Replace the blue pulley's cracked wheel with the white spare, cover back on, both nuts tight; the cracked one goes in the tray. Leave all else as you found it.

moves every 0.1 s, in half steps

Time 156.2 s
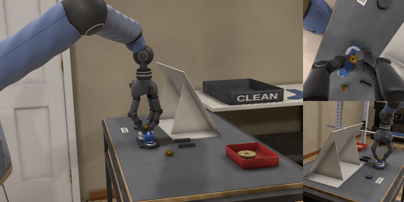C511 R497589612500600500581500559016t500477676i515516678m485517677e460486510

hold
Rt500505498i500497499m500496499e497492505
R498496501500496500500t500501500i500499500m500499500
R497496503500486500500t500499500i500501500m500501500e494488505
R497498503500472500500t500497500i500502500m500502500
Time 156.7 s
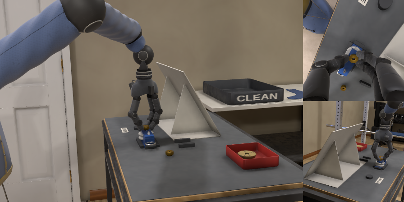C511 R497589612500600500578500563018t500476677i515517678m485518678e459483511

R497498503500442500500t500496500i500503500m500504500
R498498501500416500500i500503500e488478510
R498496501500406500500t500499500
R497496500500404500500t500501500i500505500m500503500e483474511
R498498501500402500500m500503500
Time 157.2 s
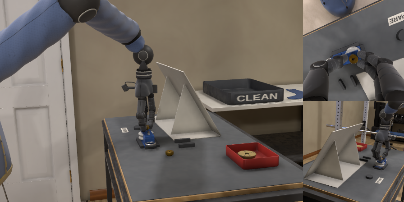C511 R496589612500600500515500599026t500473677i515521678m485522678e455477513

R498498501500404500500i500504500e482474512
R498498501500404500500m500502500
R497496503500400500500e478470515
R498498501501400502500
R498498501501398502500e477470516
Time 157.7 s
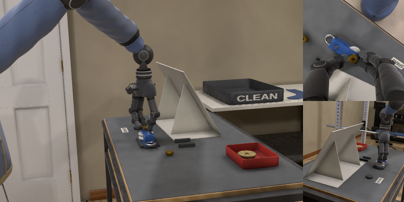C511 R496589612500600500429500571028t500474677i515524678m485525678e449469517

R498498501500398500500
R497496503502398499500
R497496503502400499500e474472518
R500498500500400500500
R498496501500398500500e471472528
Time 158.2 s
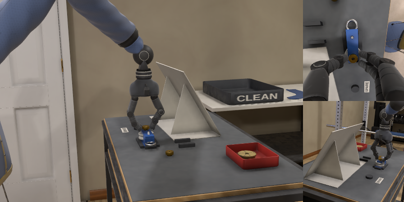C511 R496589612500600500402500483028t500473677i515525678m485525678e441460523

R498498501501398502500
R498498501501398502500e472474525
R498498501502396499500
R497498503502394499500
R498496501500396500500e471476534
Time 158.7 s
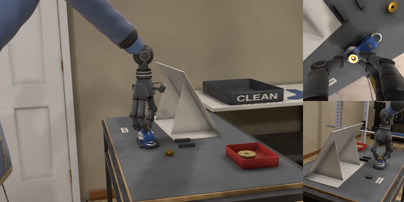C511 R496589612500600500461500408028t500474677i515525678m485525678e432452530

R498498501500396500500
R498496501501394502500e469478538
R498498501501394502500
R498496501501394502500
R498498501502394499500
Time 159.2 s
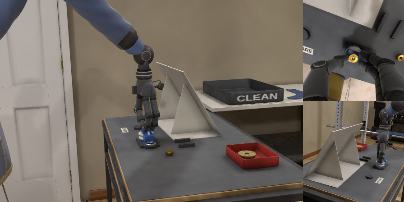C511 R496589612499600500557500418028t500474677i515525678m485525678e423445541

R498498501502394499500e467486545
R497498503500398500500
R497496503500436500500
R498496501501476502500
hold
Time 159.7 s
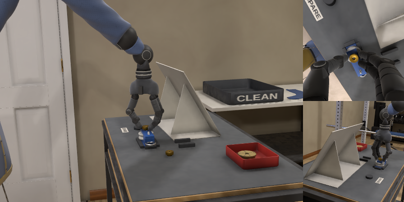C511 R496589612500600500596500473028t500474677i515525678m485525678e416442550

hold
Rt500504500i500497500m500497500e509504495
R497498503t500505500i500495500m500495500e514506489
Rt500505500e519508485
Rt500500499i500495500m500495500e519510485
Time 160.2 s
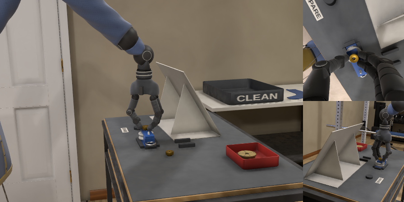C511 R496589612500600500596501473022t500477677i515521678m485521678e418443547

R500498503499502498500t500499500i500495500m500495500e519510485
Ri500495500m500495500e517510486
R498498501500504500500i500499500m500495500
R498498501500506500500t500503499i500499499m500499499
R497498503500510500500t500506498i500497499m500498499
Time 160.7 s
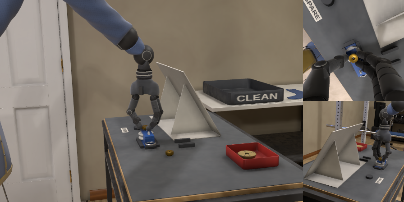C511 R497589612500600500595500470019t500475677i515518678m485516678e421444543

R497498503500522500500t500510497i500494498m500496498
R498498501499556498500t500509497i500493498m500494498
R498498501499590498500t500509497i500492497
R498498501500606500500t500507498i500493498
R498498501500606500500t500508497m500494498e538526467
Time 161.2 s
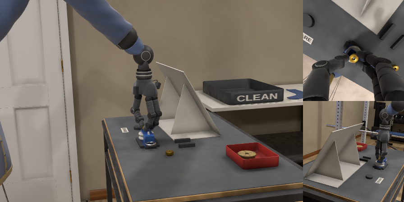C511 R497589612500600500561500421017t500477676i515517678m485516678e427448536

R498498501497606500500
R497496503497606500500t500509497
R497498503499606498500
R497498503499606498500e537532470
R497498503500604500500
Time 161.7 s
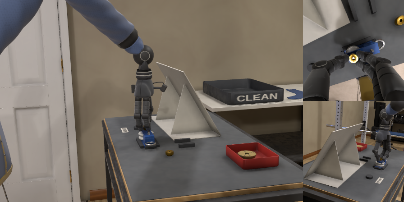C511 R497589612500600500466500406017t500477676i515517678m485516678e436455527

R497498503500604500500e535532477
R498496501498602501500
R497498503497602500500
R497498503499602498500
R498496501499600498500e527534483
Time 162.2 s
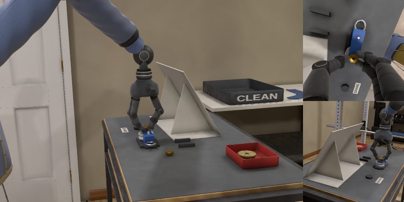C511 R497589612500600500403500475017t500477676i515517678m485516678e445464519

R498498501500602500500
R497496505500602500500e527534489
R498496504498600501500
R497498503497600500500
R497498503499600498500e525534490
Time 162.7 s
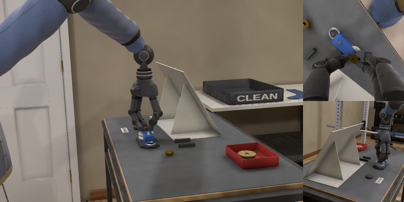C511 R497589612500600500424500565017t500477676i515517678m485516678e452473515

R497496503500598500500
R497496503500598500500e522532492
R498496501499598498500
R497496503499596498500e519530495
R498496501500596500500
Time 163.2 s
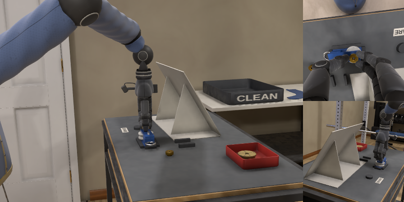C511 R496589612501600500507500600017t500477676i515517678m485516678e457480512

R498498501500596500500e519530495
R498496504500598500500
R497496503498596501500e517528499
R497498503498568501500
R497496503499528498500
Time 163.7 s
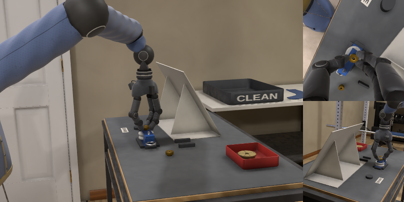C511 R497589612500600500578500562017t500477676i515517678m485516678e461487510

Rt500508497
R497496503500500500500t500506498i500496498m500496498
Rt500505498
Rt500502499i500498499m500498499e498496504
R498496501500498500500t500499500i500500501m500500501e492486506
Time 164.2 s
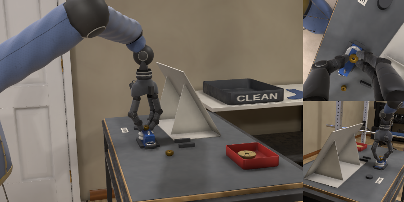C511 R497589612500600500580500560018t500477676i515517678m485517678e461487510

R498496501500488500500t500498500i500502500m500502500e486474508
R498496501500476500500t500497500i500503500m500503500
R497498503500452500500t500496500i500504500m500504500
R498500501500424500500m500504500
R498498501500408500500t500501500
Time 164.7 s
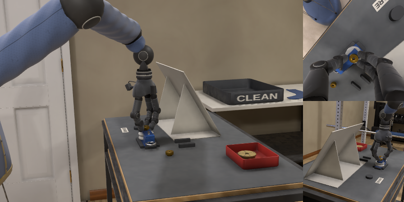C511 R497589612500600500553500585026t500472677i515521679m485521678e458481512

R498496501500404500500i500503500m500503500
R498498501500402500500t500502500i500504500m500503500e483478508
R498498501501402502500
R498496501500402500500e480472511
R498496501500398500500
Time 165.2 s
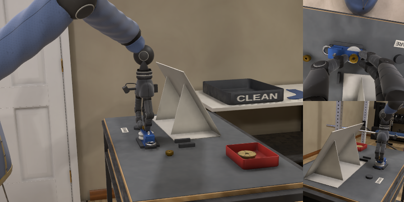C511 R497589612500600500464500593028t500474677i515525679m485524678e453474514

R497496503500398500500e478470515
R498500501501400502500
R498498501501400502500e477470516
R498498501502400499500
R497496503502398499500
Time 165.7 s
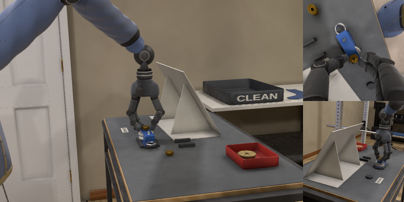C511 R497589612500600500403500524028t500474677i515525679m485525678e446465519

R497496503500398500500e475472523
R498498501500400500500
R498496501500400500500e473470524
R498498501501398502500
R498496501503396500500e470472527
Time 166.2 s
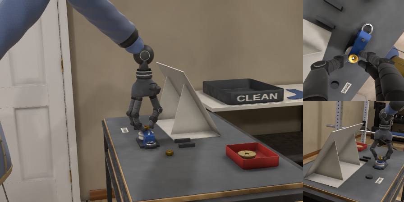C511 R497589612500600500425499434028t500474677i515525679m485525678e439457526

R498498501502396499500
R498496501502396499500
R498498501500394500500
R497498500500392500500e469476538
R498496501501394502500
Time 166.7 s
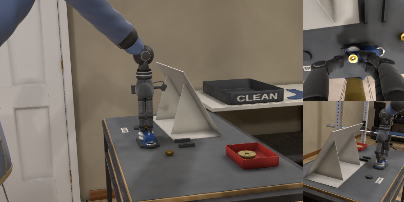C511 R497589612500600500516500401028t500474677i515525679m485525678e429449535

R498496501501394502500
R498498501500394500500e467482542
R498498501500394500500
R497498503501396502500
R498498501503426500500
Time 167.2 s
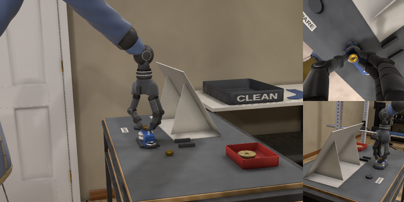C511 R496589612500600499591500459028t500474677i515525679m485525678e420444546

R498498501502468499500
hold
R498498501
Rt500502500i500497500m500498500
Rt500505500i500494500m500495500
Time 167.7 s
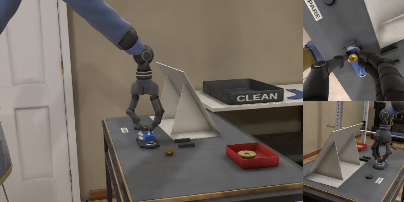C511 R497589612500600500596500473027t500474677i515524679m485524678e418443546

Rt500505500
Rt500500499i500494500m500495500e515510490
Ri500494500m500495500e522512482
R500498503500502500500i500493500m500495500e520512484
Ri500499499m500495500e520510487
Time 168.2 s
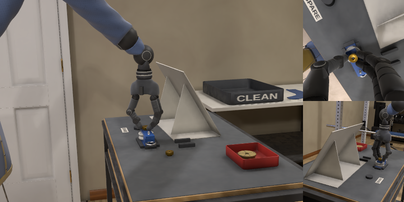C511 R497589612500600500596500472020t500474676i515516679m485517678e421444543

R497498503500502500500t500499500m500494500e520512487
R497498503500504500500m500494500e520512487
R497498503498510501500t500503499i500494498m500497498e525516480
R497498503498516501500t500509497i500490497m500493496e533522471
R497498505500542500500t500514495i500486495m500489494e556538448
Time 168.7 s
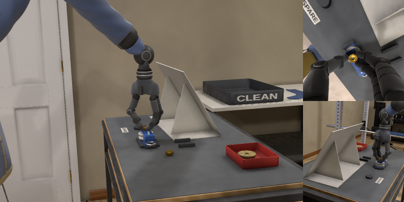C511 R497589612500600500592500461017t500475676i515515678m485514678e426447537

R497498505499576498500t500515495i500487496m500488495e576558429
R497498503499596498500t500513496m500487495
R497496503500600500500
R495496504498600501500
R495496504497600500500
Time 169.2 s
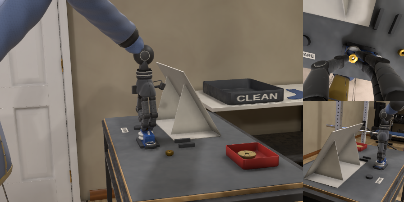C511 R497589612500600500528500404015t500476676i515514678m485515678e440459523

R498498504499600498500i500488495
R498498504500600500500
R498496504500600500500
R498498504497600500500
R498496504497598500500e525532490
